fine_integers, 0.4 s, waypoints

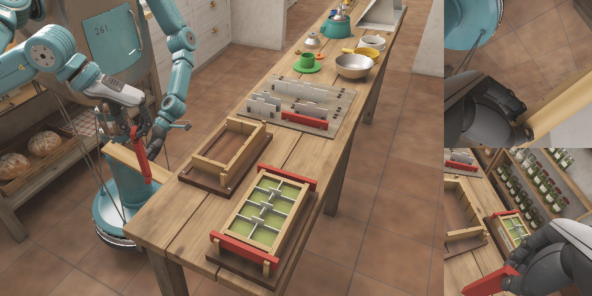R 511 -327 1053, -1 0 -100, 88 47 0, 7, tips 15 34 125, 25 55 126, 6 57 125. L 283 -145 727, 15 -99 -1, 42 5 90, 7, tips 15 -36 125, 24 -57 126, 7 -59 125. Base. Camera 1001 -722 1479, -43 64 -63, 85 52 -6
51072,-32698,105315,-16189,-26865,34,677,1531,3405,12519,2465,5495,12558,633,5670,12466,28346,-14526,72738,15178,4666,-2248,698,1486,-3582,12497,2415,-5695,12604,651,-5865,12542,0,0,0

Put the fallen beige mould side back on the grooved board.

53595,-34092,104945,-16250,-26901,61,0,1801,5190,11937,2190,4454,12156,588,5052,12182,28084,-20703,78440,16439,-44,-3016,0,1754,-5176,11991,2261,-4762,12309,576,-5316,12261,7,5,-1
